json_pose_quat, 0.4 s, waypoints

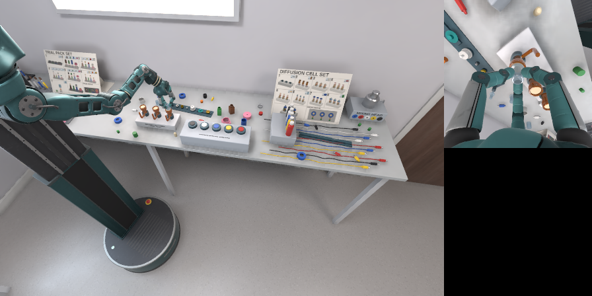R 48 569 156, 1 0 -100, -76 -65 -1, 16, tips 0 -16 152, 13 8 153, -16 9 152. Base. Camera 827 -141 986, -31 53 -79, 88 47 -3
{"arm": {"position": [0.048, 0.569, 0.156], "rotation": [0.003, -0.908, 0.419, -0.004], "gripper": 0.016, "thumb": [0.000, -0.016, 0.152], "index": [0.013, 0.008, 0.153], "middle": [-0.016, 0.009, 0.152]}, "base": [0.000, 0.000, 0.000]}

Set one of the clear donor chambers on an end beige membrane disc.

{"arm": {"position": [0.047, 0.569, 0.154], "gripper": 0.001, "thumb": [0.000, -0.008, 0.149], "index": [0.004, 0.001, 0.147], "middle": [-0.006, 0.002, 0.147]}, "base": [0.000, 0.000, 0.001]}
